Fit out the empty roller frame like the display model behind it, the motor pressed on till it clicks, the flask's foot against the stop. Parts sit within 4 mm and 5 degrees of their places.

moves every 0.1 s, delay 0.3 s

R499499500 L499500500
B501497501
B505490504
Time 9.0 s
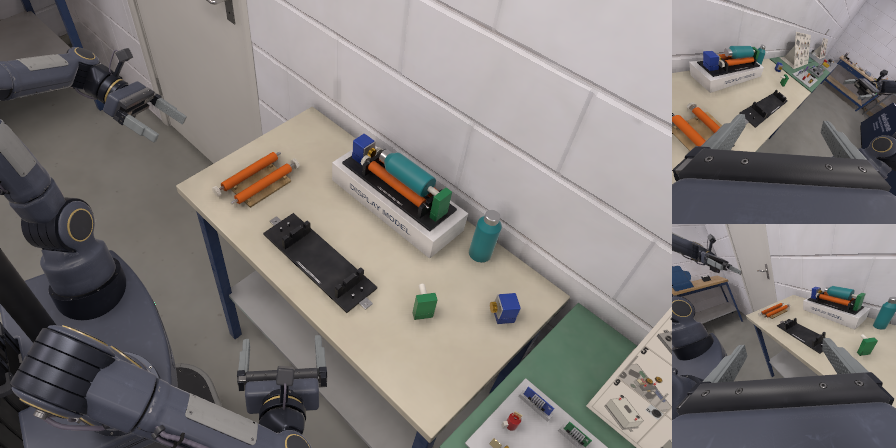C551 R476728369493530595600502507110e418666326 L410719491583537459473463411110e335661451

B510480508
R502501498 L502499498 B515470512
B519461515
B522453518
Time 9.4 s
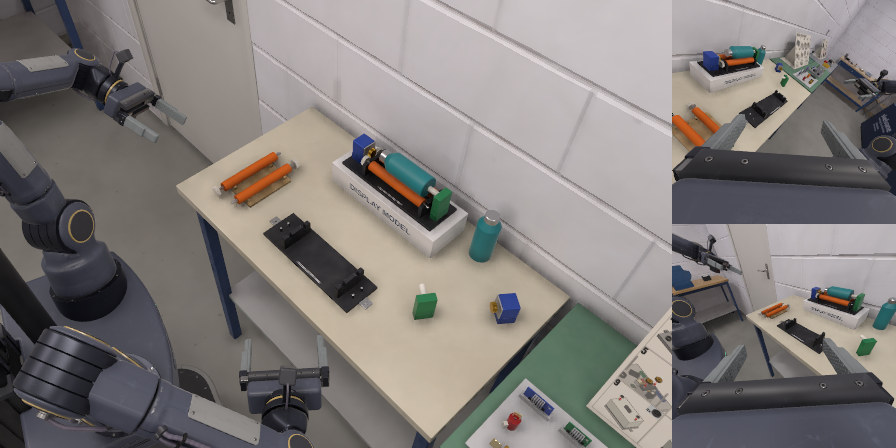C551 R478727368492530595600502508110e419666325 L411719490584537460473463411110e336661450

B525447520
B527444522
B530440524
B530440523
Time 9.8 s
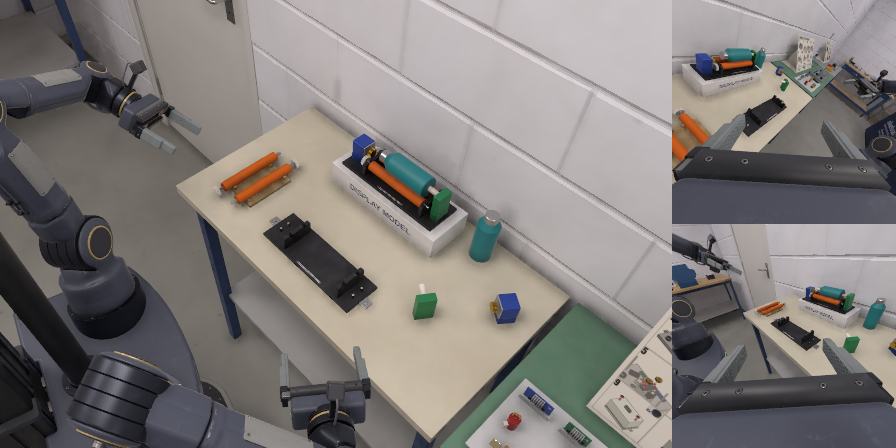C551 R496728361487530594599502513110e437666317 L423719480586537464478463410110e348661438

B530440523
B528444522
B525448521
B522454518
